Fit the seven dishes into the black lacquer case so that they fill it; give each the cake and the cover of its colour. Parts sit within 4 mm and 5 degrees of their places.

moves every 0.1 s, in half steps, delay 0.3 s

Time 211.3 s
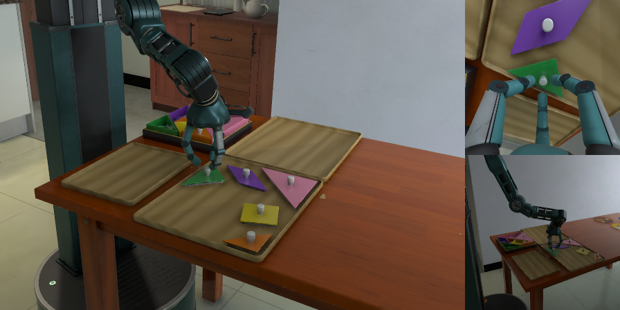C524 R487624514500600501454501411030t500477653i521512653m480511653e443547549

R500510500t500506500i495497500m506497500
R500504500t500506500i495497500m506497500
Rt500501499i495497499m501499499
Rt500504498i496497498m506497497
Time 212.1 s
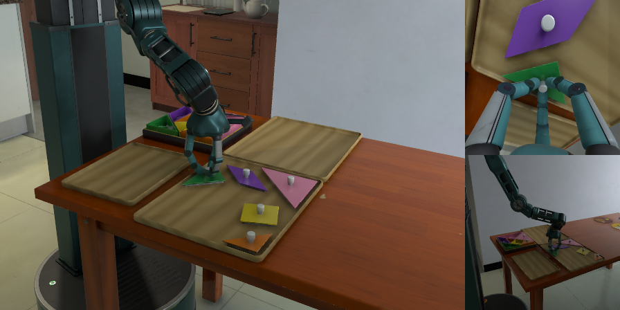C524 R487629513500600500454500411012t500486653i513507653m487507653e444546548

R499490502
R500476500
R500458500
R500444500
R499440502t500514493i483490490m519489489
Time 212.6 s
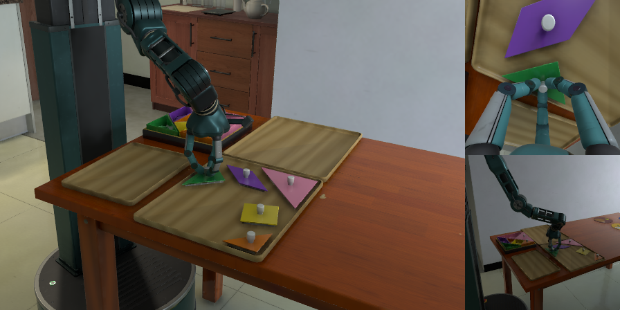C524 R487629514500600500454500411010t500487652i512507652m488507653e444546548

R499444504498496499500t500516492i481489488m521488487
R499462515494486494500t500518491i479488486m523486485
R499476527488476487500m523486485
R495482543481460482500m522486485
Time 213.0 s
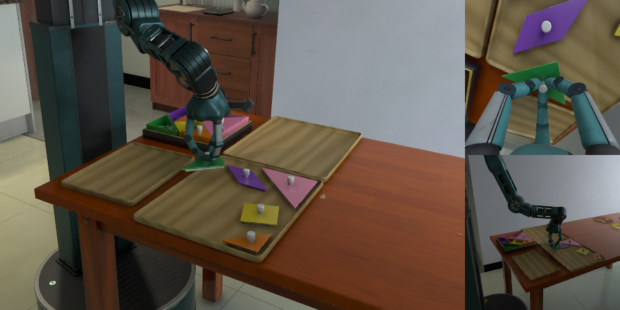C524 R487618514501600500454500411010t500487652i512507652m488507653e441548551

R492480552473448480500t500517490
R490480558467442480500
R490480558466440483500
R489482555465438490500
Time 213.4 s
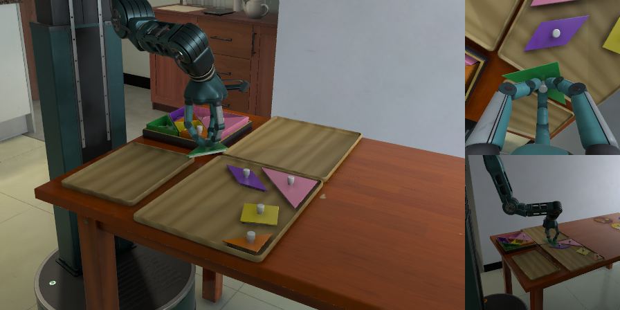C524 R487612517507600493466496406009t500488652i512507652m488507653e436551559

R486484550464436494500
R483486547464434500500
R482490545466434507500
R481496540468432512500
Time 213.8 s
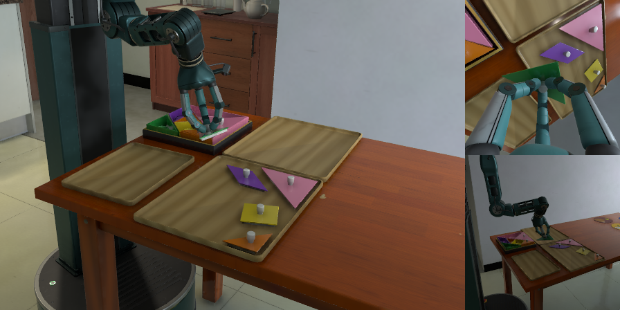C524 R486608529527594477507474404009t500488652i512507652m488507653e425554575

R480500538469430516500
R480506533470430519500
R480510531473432522500
R478512531476432525500
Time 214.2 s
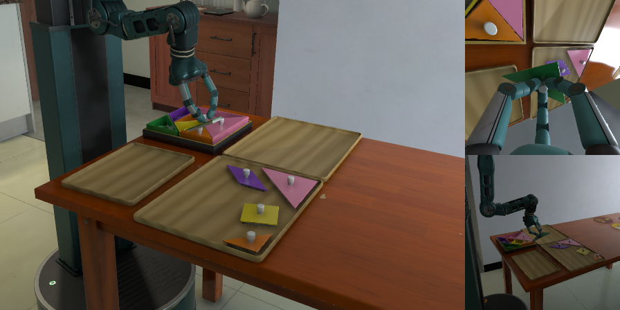C524 R482605540539587470556451433009t500488652i512507652m488507653e415553582

R478512532478432526500
R478512532478430526500
R478510532480430527500
R476508532482430526500
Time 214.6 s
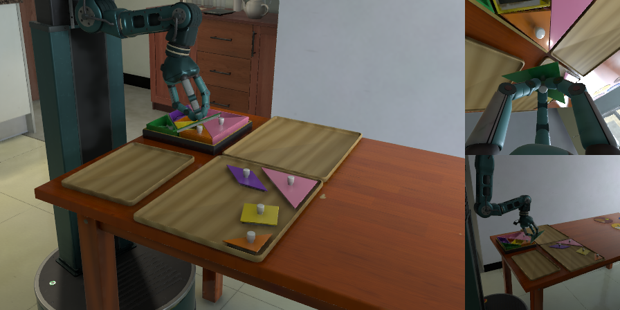C524 R478607547540587473587454481009t500488652i512507652m488507653e408552582

R473506533484432526500
R472504537486432527500
R469504538488430528500
R469504540491430526500
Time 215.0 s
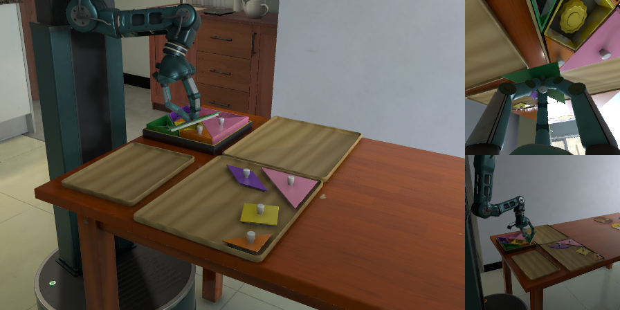C524 R474609554536591479591471529009t500488652i512507652m488507653e403551578

R466504543492428527500
R466504543495428526500
R463506544498428525500
R465506545501428522500
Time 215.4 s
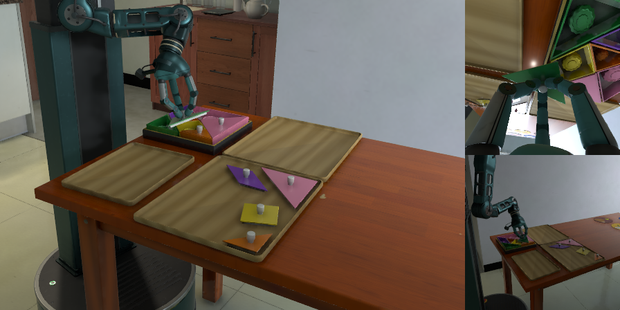C524 R466611563524596487563495578009t500488652i512507652m488507653e399550572

R465508545503428522500
R466510541503434520500
R470514536505442517500
R480520525505462510500
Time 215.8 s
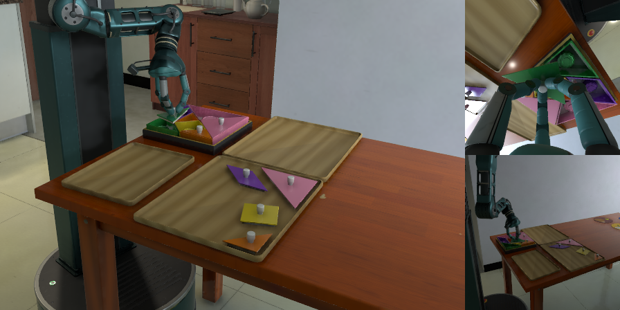C524 R458612573511599494513504599009t500488652i512507652m488507653e397548561

R489522513502480505500
R496518505501492503500
R499510502
R500504500
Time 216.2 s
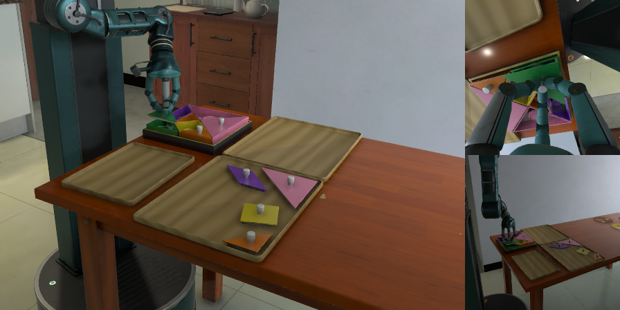C524 R452616581501600499471501596009t500488652i512507652m488507653e399547554

hold
Rm522486485
R500498500m522486485
Rm522486485
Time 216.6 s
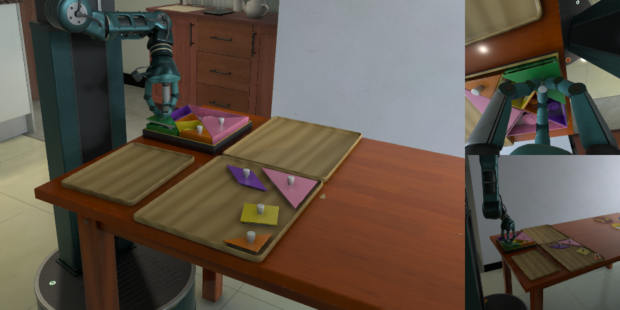C524 R452618581499600499468500595009t500488652i512507652m488507653e400547553

R500500500m522486485
R500502500501498498500m522486485
R503506499503498499500m522486485
R503510499m522486485
R503512499m522486485
R502510501m522486485
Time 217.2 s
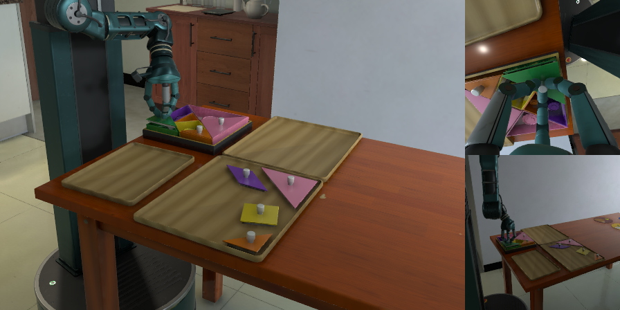C524 R452619581500600500467500595009t500488652i512507652m488507653e399547553

R500506500500502500500m522486485
R501504503m522486485
Rm522486485
R500500500m522486485
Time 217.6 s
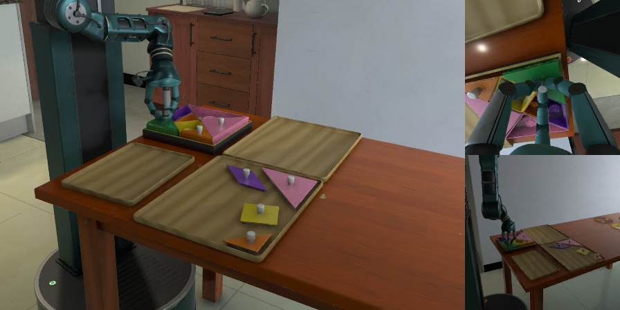C524 R452621581500600501467499594009t500488652i512507652m488507653e399547554

Rm522486485
Rm522486485
R500502500t500513493i484491490m517489489
R500500500t500504498i494497497m506496497
Rt500499500i501500500m499500500
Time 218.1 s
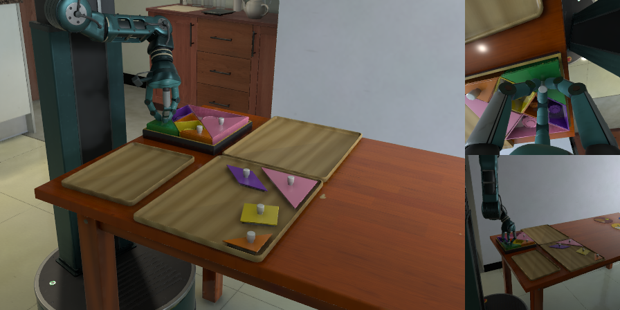C524 R452622581500600501468499595009t500488652i512507652m488507653e399547554

Rt500499500i501501500
Rt500499500i501501500m499501500
R500498500t500498500i502501500m498501500
R500494500t500494499i505503499m495503499
R500488500t500488499i509505499m490506499
R500484500t500487500i510506500m489506499
R501482496
R508482490500504500500m496502500
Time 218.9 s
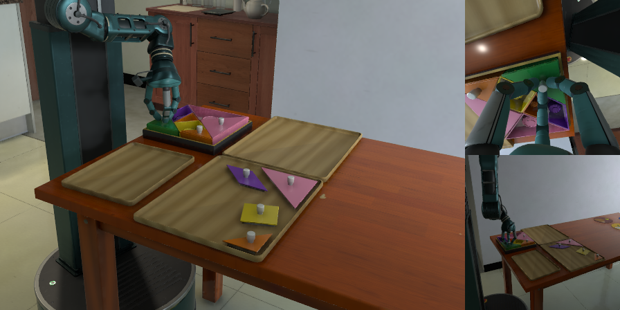C524 R452621581500600501468499595017t500484652i515509652m485509653e399547554

R527488472500510500500
R547496451500516500500
R560500432500524500500
R568500422498526499500
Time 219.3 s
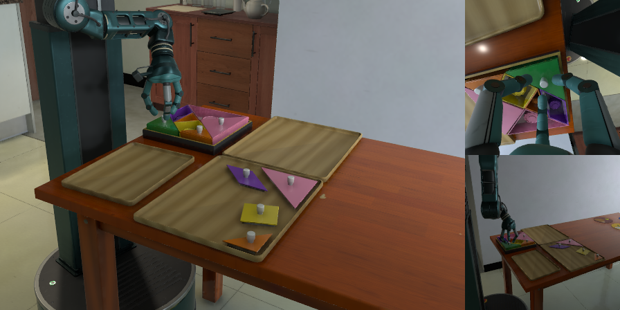C524 R452618581500600501468499595040t500471652i524514652m475514652e398547555

R575500414498528499500
R582500408498532499500
R586500403498532499500
R588500404498532499500
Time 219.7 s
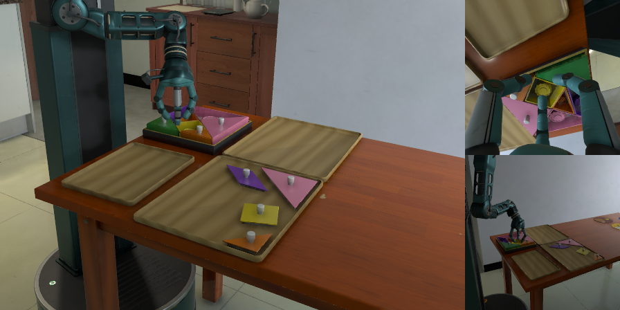C524 R462617569500600502482498598041t500471652i525514652m475514652e398550572

R585498405497532501500
R585498405497532501500
R586498403498532499500
R584500407498532499500
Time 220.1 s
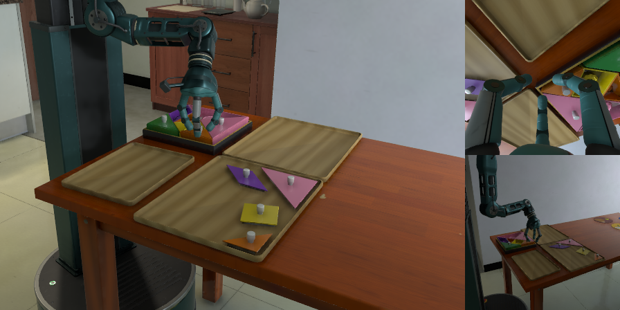C524 R479617549500600501504499600041t500471652i525514652m475514652e419554577

R578502413498530499500
R568506422498526499500
R549512445498520499500
R527520472498512499500
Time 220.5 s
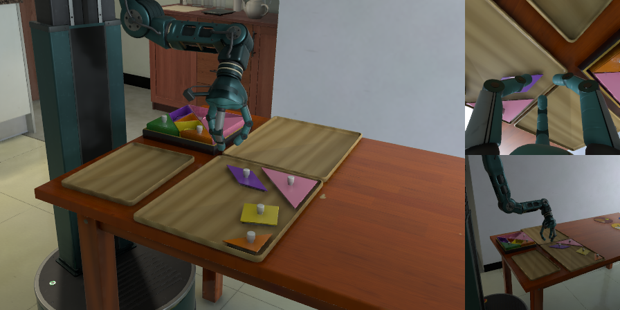C524 R500617526500600501531499595041t500471652i525514652m475514652e445551567

R510520489
R501514496
R498508499
hold
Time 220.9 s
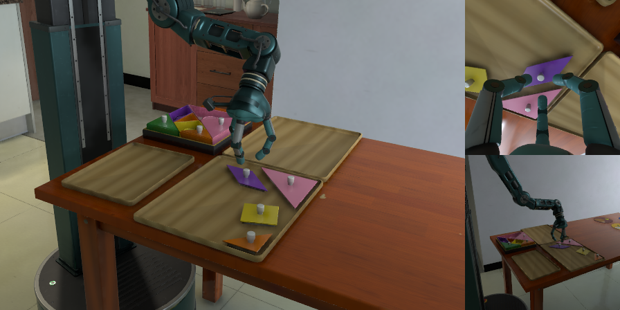C524 R511620513500600501545500589041t500471652i525514652m475514652e462542557

hold
hold
R500502500t500504500i497498500m503498500
R500508500t500505500i496498500m504498500
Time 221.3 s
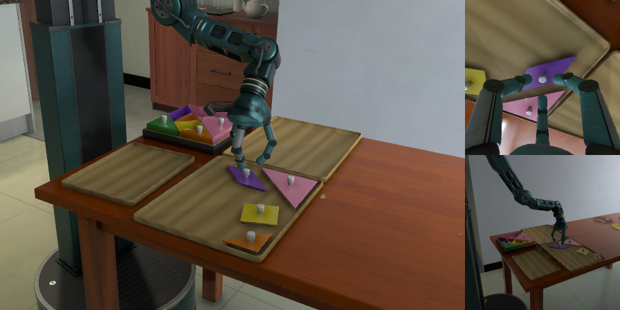C524 R511622513500600500545500589041t500471652i525514652m475514652e463541556

R500516500t500505500i496498500
R500522500t500505500i496498500m504498500
R502526501t500505500i496498500m504498500
R502526501t500505500i496498500m504498500
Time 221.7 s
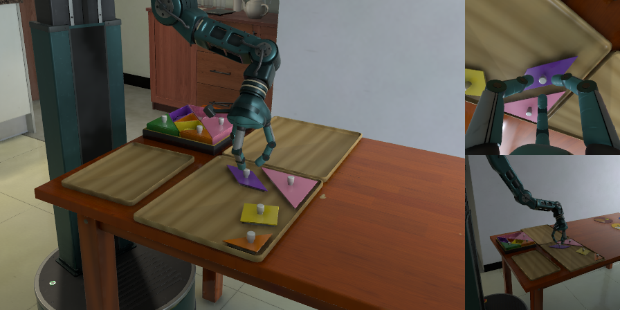C524 R511623513500600500545500589036t500474652i523513652m477513652e463541556

R500518500t500505500i496497500m504498500
R500510500t500505500i496497500m504498500
Rt500505500i496497500m504498500
Rt500505500i495497500m504498500
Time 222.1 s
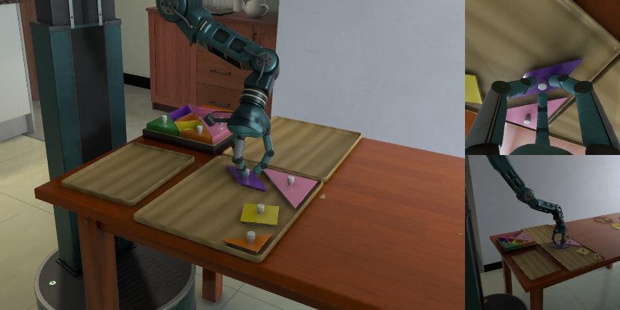C524 R511628513500600500545500589025t500480652i518511652m482511652e467539555

Rt500505500i495497500m504498500
Rt500499500i498499500m504498500
Ri500500499m504498500
Rt500506498i494496497m504497498
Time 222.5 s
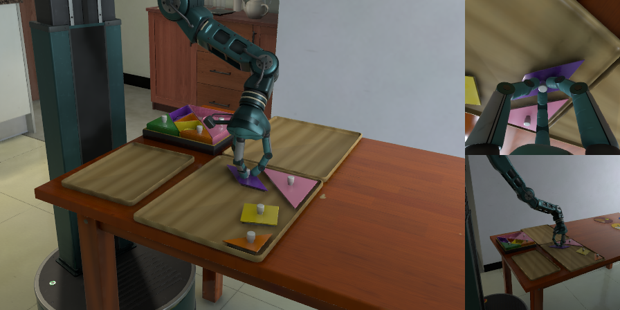C524 R511629513500600500545500589015t500485653i514508653m485509652e468538554

Rt500513495i486492492m512493493
Rt500515493i482490490m515491490
hold
R500490500
R500476500
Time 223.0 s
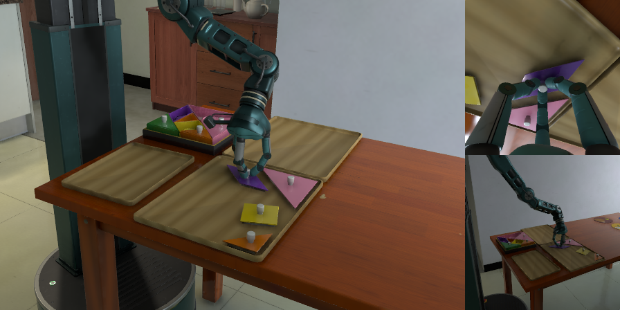C524 R511629513500600500545500589011t500487653i513507653m488507652e468538554

R500458500m514492491
R500442500
R499440502t500514493i481490489m516491490
R497446503500498500500t500516491i479489486m518490488
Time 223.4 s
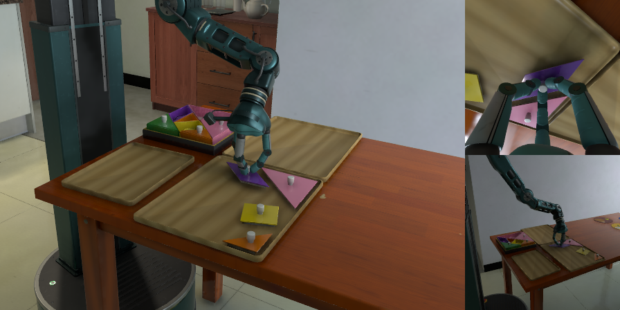C524 R511626513500600500545500589010t500488653i512507653m489507652e466540555

R490466516500490500500t500517490i477488485m520489486
R482486532499478502500i477488485
R470496555499460502500i477488485m520489487
R460498575500444500500i477488485m520490487
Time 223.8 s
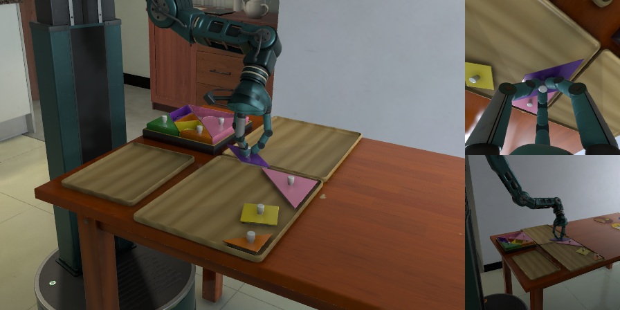C524 R510614513501600500544500590010t500488652i512507652m489507652e461543558

R451500589500436500500i477488485m520490487
R451498591500434500500i477488485m520490487
R451498591502432501500i476488485m520490487
R451500591503432499500i476488485m520490487
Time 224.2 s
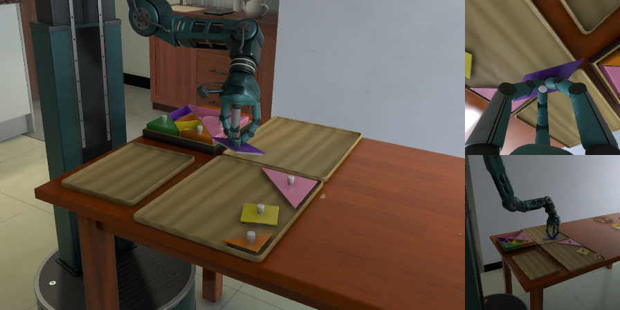C524 R504613527500600500512501599009t500488652i512507652m489506652e447550567

R451500591503432499500i476488485m520490487
R451500591500434500500i476488485m520490487
R450500593500434500500i476489485m520490487
R450500593502432501500i476489485m520490487
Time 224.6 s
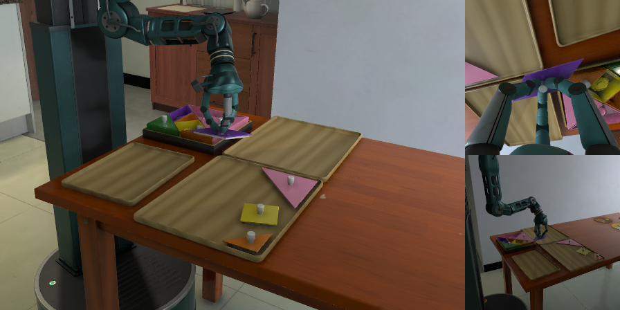C524 R493613547500600499463500593009t500488652i512507652m489506652e425554576

R451500591502432501500i476489485m520490488
R451500591502432501500i476489485m520491488
R450502593504432501500i476489485m520491488
R450502593504432501500i476489484m520491487
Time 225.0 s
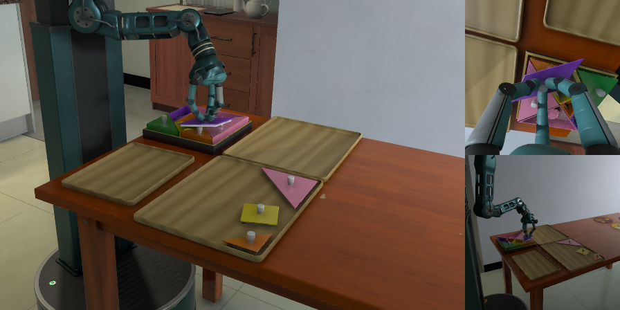C524 R482613567500600499422501563009t500488652i512507652m489506652e405552576

R450500593504434499500i476489484m520491487
R450500593504434499500i476489484m520491487
R453504585502438501500i476489485m520491488
R458510574502446501500i476489485m520491488
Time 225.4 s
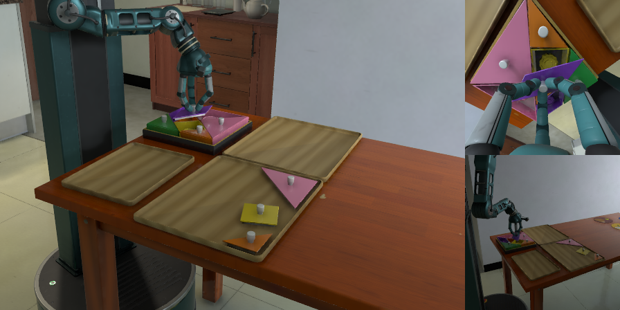C524 R472613586500600499401500517009t500488652i512507652m489507652e395548566

R473518552501464503500i476490485m520491488
R485522531501480503500i476490485m520491488
R493518514i476490485m520491488
R499510504i475490485m520491488
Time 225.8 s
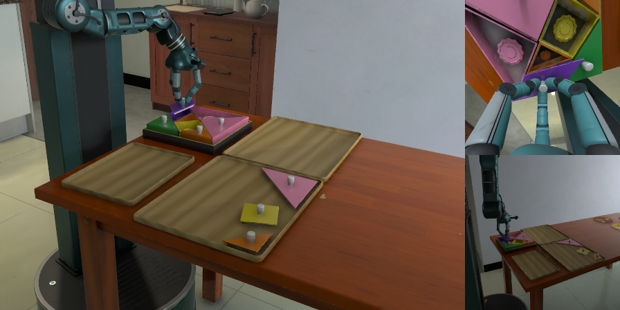C524 R463615603501600499403500474009t500488652i512507652m489507652e399547552

R500504500i475490485m520491488
R500502500502500501500i475490485m520492488
R500500500i475490485m520492488
Rt500517490i475490484m520492487
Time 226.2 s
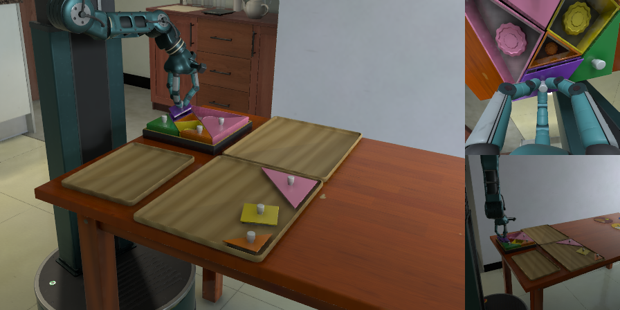C524 R461618605500600499405500469009t500488652i512507652m489507652e402547552

Ri475490484m520492487
R500500500500502500500i475490485m520492488
R500502500499502497500i475490484m520492488
R502506501499504497500i475490484m520492488
R502510501498504499500i475491484m520492488
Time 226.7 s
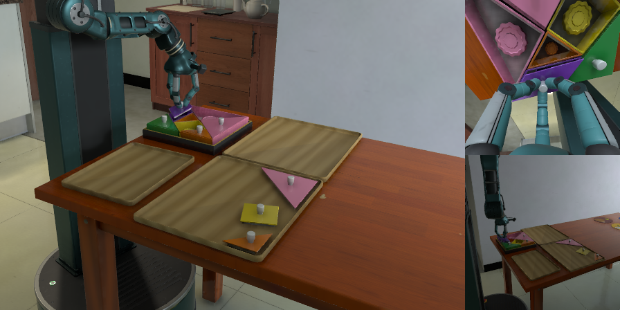C524 R461618605500600500405500469009t500488652i512507652m489507652e401547552

R502512501498504499500i475491484m520492488
R500512500i475491484m520492488
R500508500i475491484m520492488
R500504500i475491484m520493488
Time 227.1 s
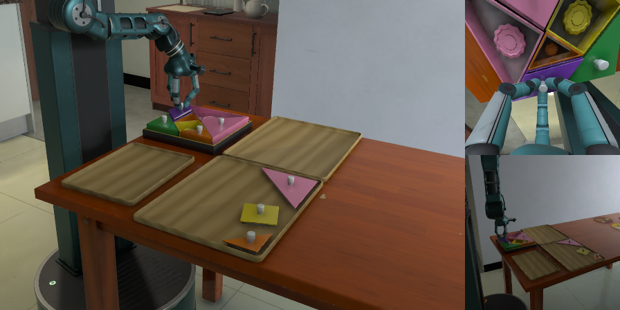C524 R461619605501600500404500471009t500488652i512507652m489507652e402548552

Ri475491484m520493488
Ri475491484m520493488
Ri475491484m520493488
Ri475491484m520493488
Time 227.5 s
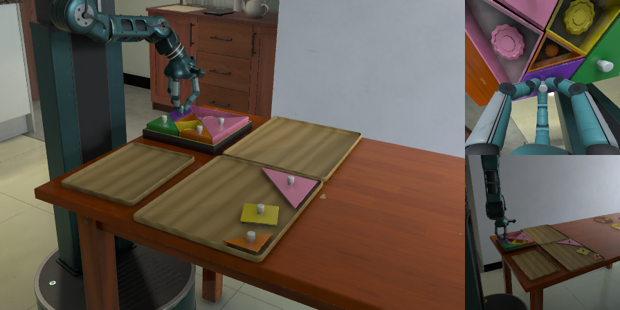C524 R462622605501600499404501472009t500488652i512507652m489507652e403548552

R500502500t500513493i481492489m516494491
R500500500t500505498i493498497m506498498
Rt500499500i501500500m499500500
Rt500499500
Rt500498500i501501500m499501500
R500498500t500498500i501501500m498501500
R500494500t500494500i505503500m495503500
R500488500t500488500i510506500m490506500
R500484500t500487500i510506500m489506500
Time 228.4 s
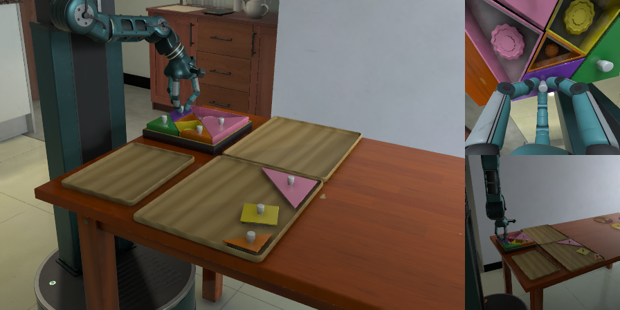C524 R462622605501600499404501472014t500486653i514508653m487508652e403548552

R501480496
R506478489499504502500
R518476473499514502500
R531474449497524503500
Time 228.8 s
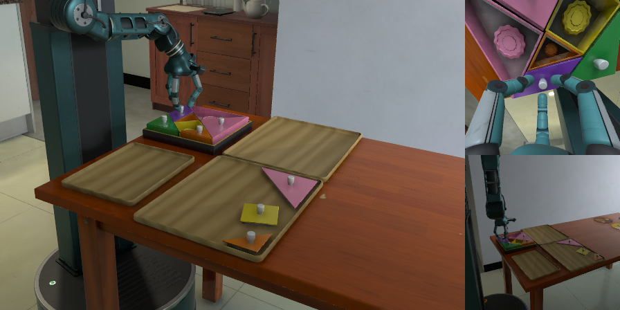C524 R462619605501600499404501472036t500473653i523513653m477513652e403548552

R543470428495534502500
R553464413495540502500
R556462403495544502500
R557460399493544502500
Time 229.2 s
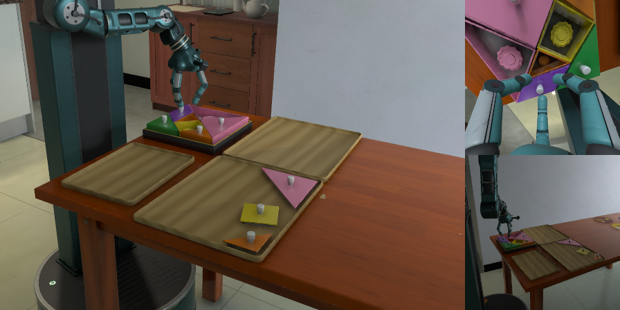C524 R465614599499600498402499481042t500471653i525515653m475515652e398547555

R554460398493542502500
R550460395494542500500
R547462393494542498500
R544462390494540498500
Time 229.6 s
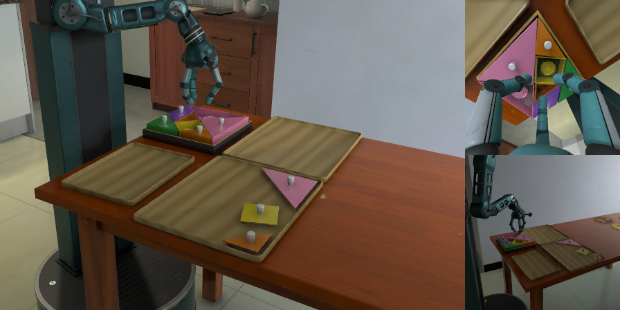C524 R477605576496600495401497516042t500471653i525515653m475515652e396549571

R540462389496538499500
R539460391497536497500
R538460388497536497500
R536462388497536497500
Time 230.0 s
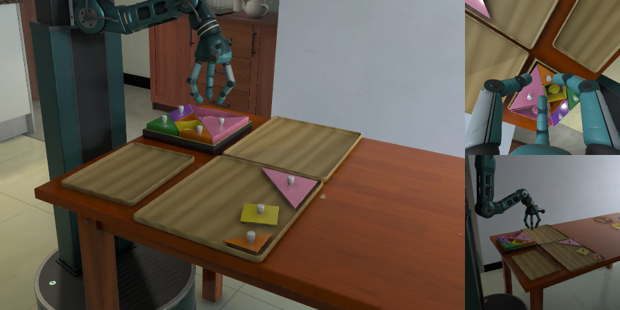C524 R487597553495600494411498545042t500471653i525515653m475515652e409553579

R534462387497532497500
R532462388499528497500
R530460387499526497500
R528460385499526497500
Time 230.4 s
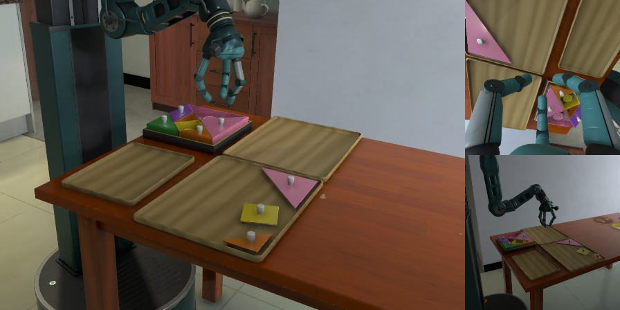C524 R494589529496600495426501567042t500471653i525515653m475515652e427554575

R527462384499524496500
R526462386501520496500
R526460386501518498500
R526460386501518498500
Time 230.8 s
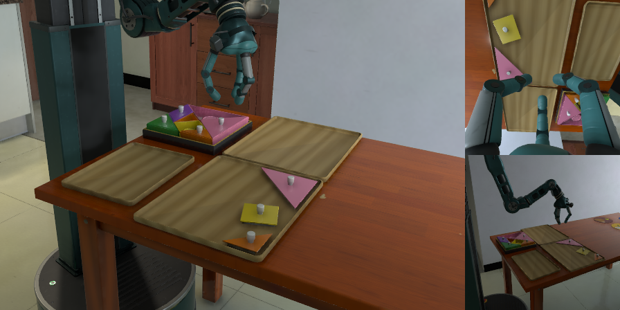C524 R500580504497600496441502580042t500471653i525515653m475515652e443550561

R524462385501518498500
R524460385501518498500
R524460385501518498500
R523460387499518496500
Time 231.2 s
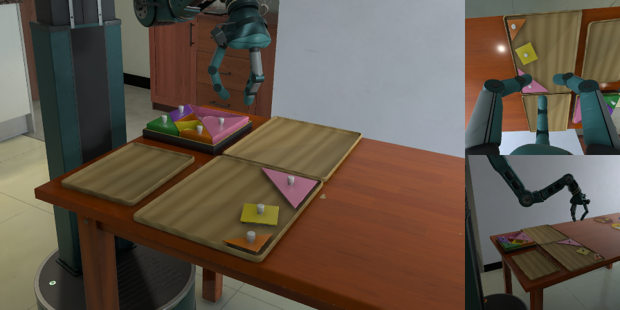C524 R505573482498600498451501587042t500471653i525515653m475515652e455541543

R521466399499516496500
R518472415501512498500
R513480445500508500500
R507490475498504499500
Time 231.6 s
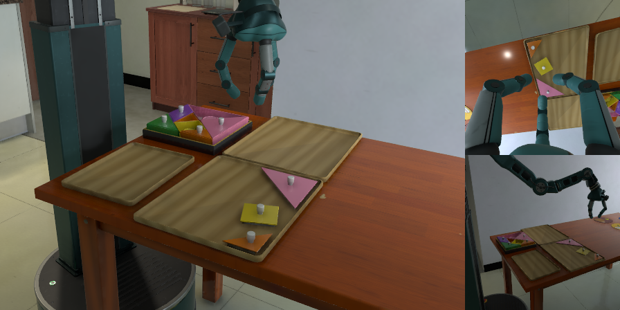C524 R509565457499600500463500593042t500471653i525515653m475515652e464523525

R505498493
hold
hold
hold
